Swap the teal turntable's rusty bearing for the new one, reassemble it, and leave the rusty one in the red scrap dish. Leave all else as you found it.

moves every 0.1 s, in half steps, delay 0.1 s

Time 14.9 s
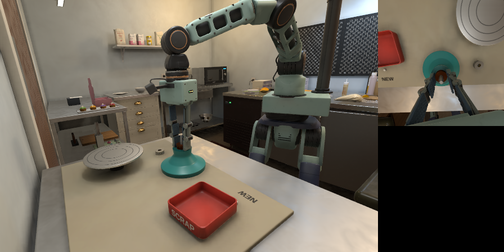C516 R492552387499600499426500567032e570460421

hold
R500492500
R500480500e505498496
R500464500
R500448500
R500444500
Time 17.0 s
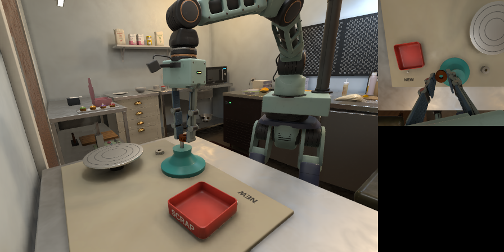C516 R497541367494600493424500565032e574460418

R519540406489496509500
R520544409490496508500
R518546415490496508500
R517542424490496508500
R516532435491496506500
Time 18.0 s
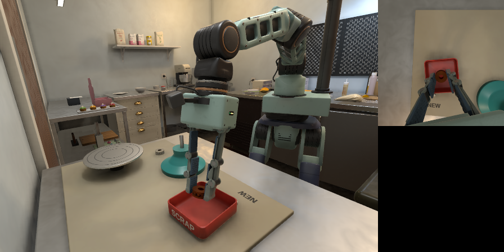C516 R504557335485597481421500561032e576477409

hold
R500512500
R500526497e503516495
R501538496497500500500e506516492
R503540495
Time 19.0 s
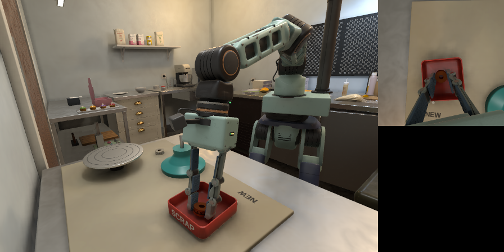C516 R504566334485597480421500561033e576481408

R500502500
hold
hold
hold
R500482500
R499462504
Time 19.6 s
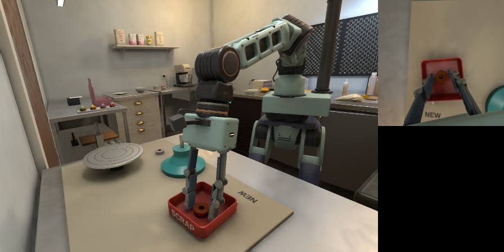C516 R504567335485597480421500561047e576481408

R492442521501502498500
R483436542502506497500
R470444567505510496500
R461456587506512495500
R458464598506512492500
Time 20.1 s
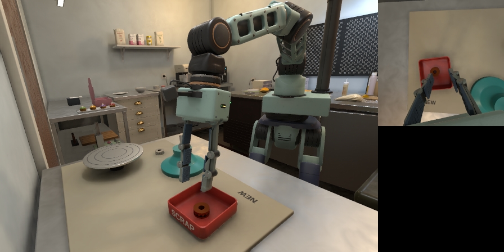C516 R498551348486598484425501566047e576468413

R457464599506512492500e482468526
R458464598507514493500e480474525
R460468596507514493500e478478528
R456476601507514493500
R458490602507512493500
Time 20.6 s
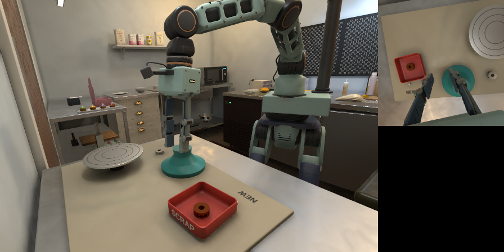C516 R488543373491599489433502574047e570460421

R458510598507512493500
R458530598507514493500
R462546593507514493500
R461552590506512495500
R465550581505510496500
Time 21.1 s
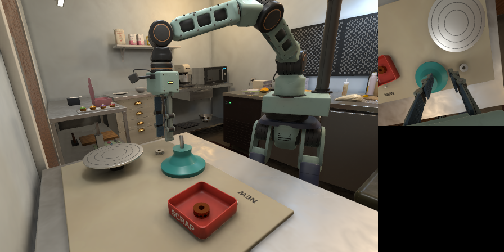C516 R476549399497600496443501582047e559463428

R470544571505510496500
R478534553504508498500
R487520532501504498500
R494510515501502498500
hold
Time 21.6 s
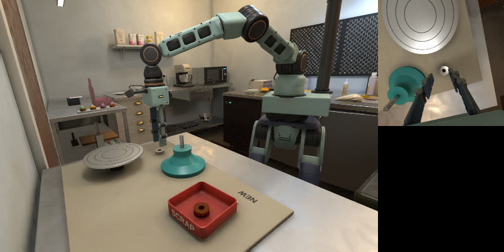C516 R470558414500600499448501586047e553468432

hold
hold
hold
hold
R498514503
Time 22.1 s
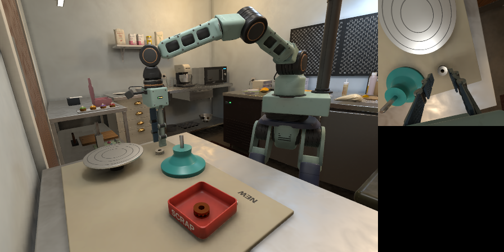C516 R470559414500600500448500586047e553468432

R495530504
R495540504502500501500e491526491
R496540502e494524491
R499534502e497518493
R499524502
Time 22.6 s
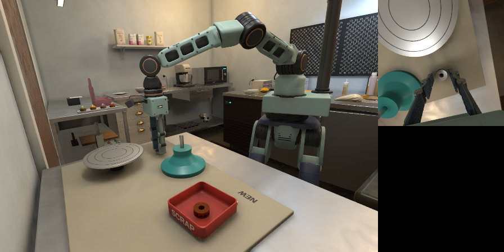C516 R469568415500600500448499586047e552473431

R500510500
hold
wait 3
R500502500
R500498500
hold
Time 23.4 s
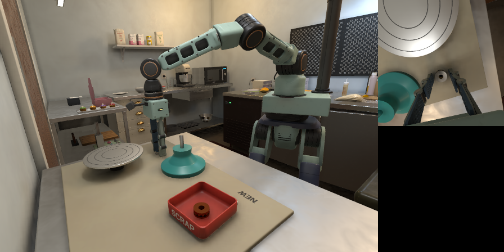C516 R469568415499600500448500586047e552474431

hold
R500498500500500500473
hold
hold
hold
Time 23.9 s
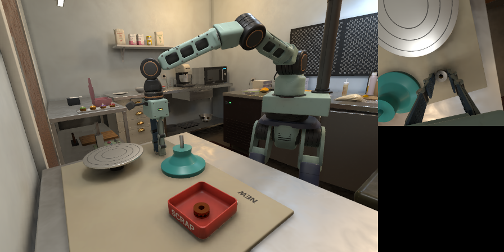C516 R469568415499600500448500586033e552473431

hold
hold
hold
hold
R501486498
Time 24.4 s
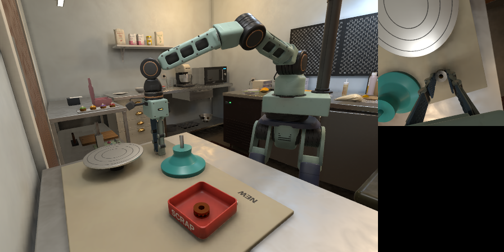C516 R469568415499600500448500586032e552473431

R502470497
R511452488
R520442475500498500500
R531428463501494498500
R538424456501494498500
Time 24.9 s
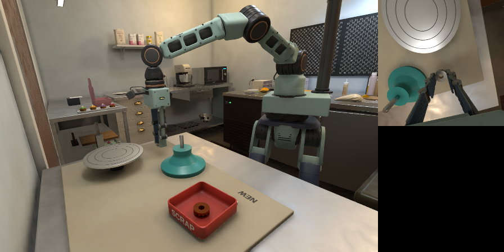C516 R473555410499600500447500585032e556466430

R540424453500494500500
R542428451500494500500
R545440446501494498500
R551454438501494498500
R551474438500492500500e537488475
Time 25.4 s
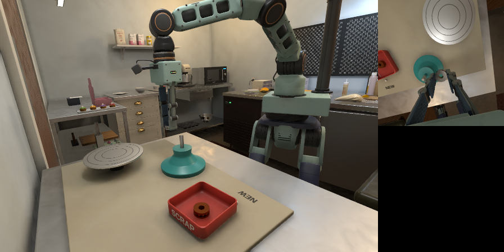C516 R487536394499600500441499581032e567456426

R545494446500494500500
R528510466500496500500
R514518483
R503512495
R501504498498500499500
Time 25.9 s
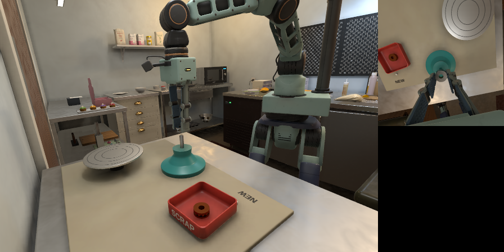C516 R492539387499600500439499579032e572456422

hold
hold
hold
R497508500
R496516499
R496522499
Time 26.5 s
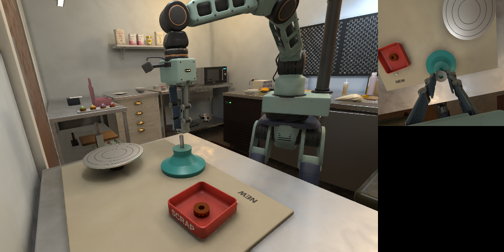C516 R492540387500600500439500579032e571457422

R500522500
R502524501
R500528500
R500534500
R500536500
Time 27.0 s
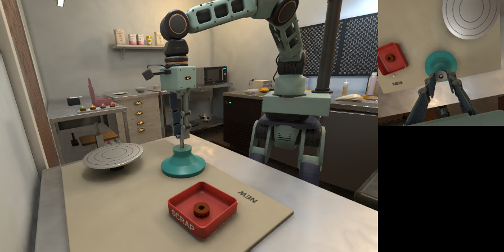C516 R492544387499600499439500579032e571458421

R500534500
hold
hold
R502522501
hold
hold
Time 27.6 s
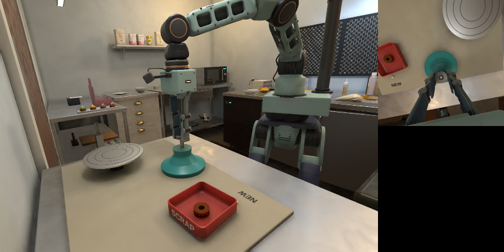C516 R492546387499600499439500579032e571458421

R500512500
R498504499504500498512
R498502499
hold
hold
R500498500
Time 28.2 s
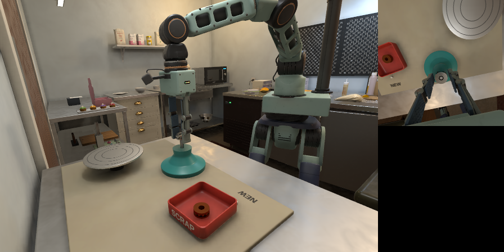C516 R492546387500600501439499579044e570459421

R498494499496500502500
R495486497493500507500
R495478494492500511500
R493474493491500513500
R495478494492500511500
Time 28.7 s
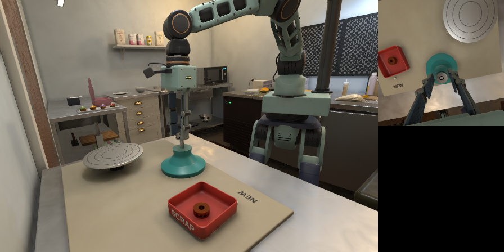C516 R490542386492600495439500580044e574453422

R495484497494500508500
hold
hold
R499500502500500500473
R500500500
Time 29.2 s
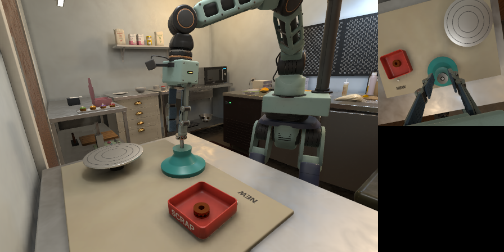C516 R490540386489599492439499580043e576450423

R500500500
hold
hold
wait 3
R500512500
R500524500e500512490
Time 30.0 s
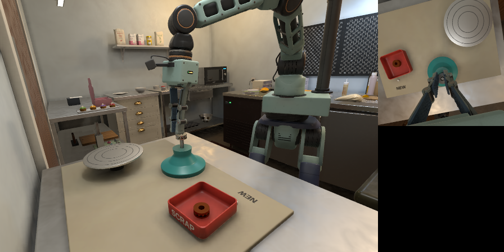C516 R490540386489599492439500580017e576451423

R500536500
R500546500
R500564500
R500580500
R500588500
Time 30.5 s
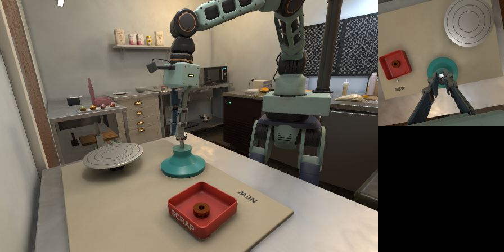C516 R490544386488599491439500579017e576453421

R500562500
R499544502
hold
hold
R500530500
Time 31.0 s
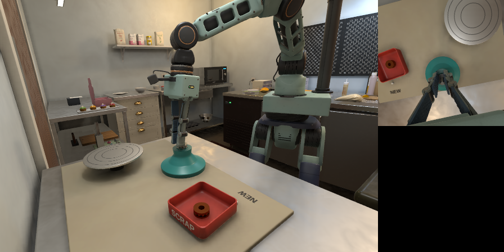C516 R490549386488599491439500579017e575454421

R500518500
R500506500
R500498500
R500496500
hold
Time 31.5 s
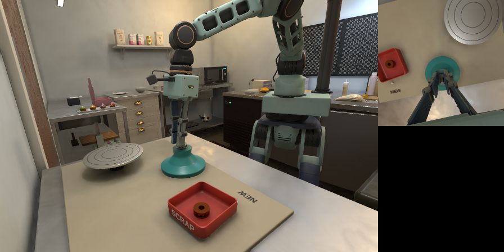C516 R490549386489599492439500579017e575454421

hold
hold
R500482500
R497466500498500499525
R489460509491504499500
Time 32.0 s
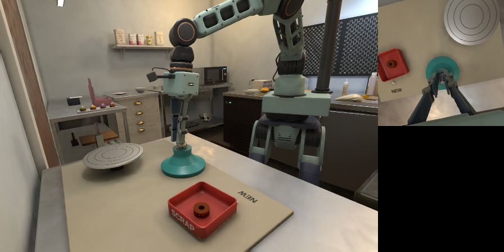C516 R489544386489599491440501580020e576452422

R480466518481508496500
R473482528472512495500e477474540
R467496533467516494500
R464506534466518493500
R464508534466516493500
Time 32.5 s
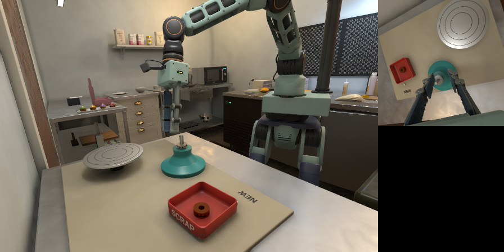C516 R482541393491594468450523583042e569446433

R466506535464516492500
R466506535464516492500
R466506535466516493500
R466506535466516493500
R466506535466518493500
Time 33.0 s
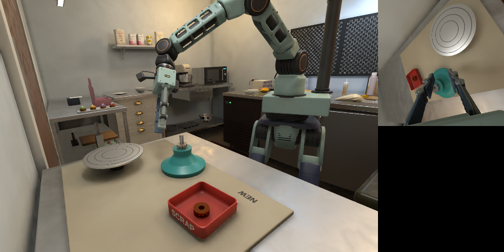C516 R473542402490580441465553577042e557446448

R463506535466518493500
R464506534466516493500e458526546
R466506535466516493500e459532545
R466506535466516493500
R465506536463518494500
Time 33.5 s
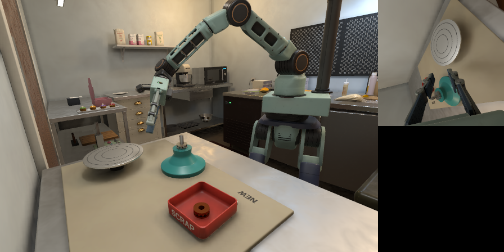C516 R463544412484558420480577561042e546453462

R463506535463518494500
R466506535466516493500
R468510531466516493500
R469516530466516493500
R474526526466518493500
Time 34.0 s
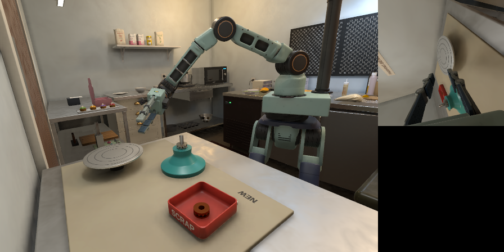C516 R454546421474531409494594534042e536466475

R478534521466518493500
R486544512469516495500
R493548507472512495500
R498540503481510496500
R500528503487508498500
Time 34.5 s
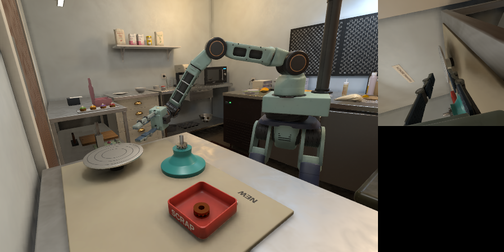C516 R450558424462507408501600507042e530483484

R500514500
hold
hold
hold
hold
R496502485500500500492
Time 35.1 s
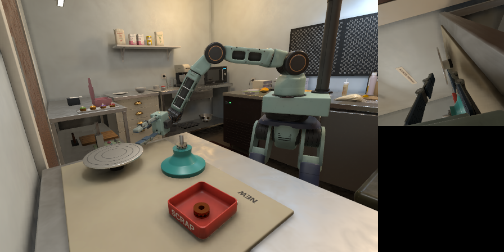C516 R450559424461506408502600505042e530485484

R489502468
R479504449
R473506437e498526462
R476506437501500498500
R480504445
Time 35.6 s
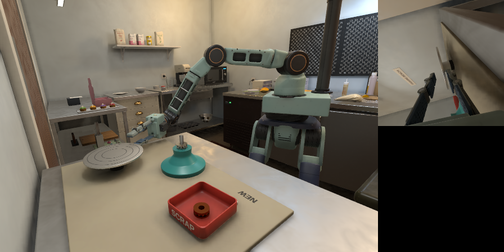C516 R445560411462506408502600505034e529491477

R484502460
R486502471
R491500484
hold
hold
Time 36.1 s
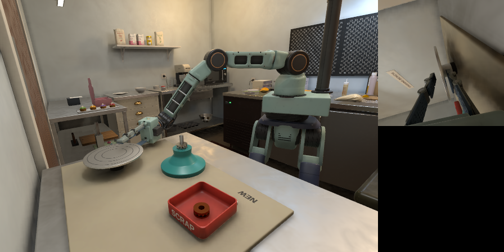C516 R442560404462506408502600506034e529493474

R502500501500500500466
hold
hold
hold
hold
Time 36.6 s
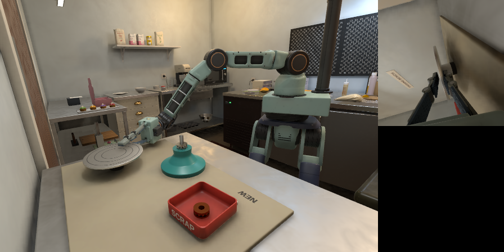C516 R442560404462506408502600506007e529493474

hold
hold
hold
hold
hold
R500484500
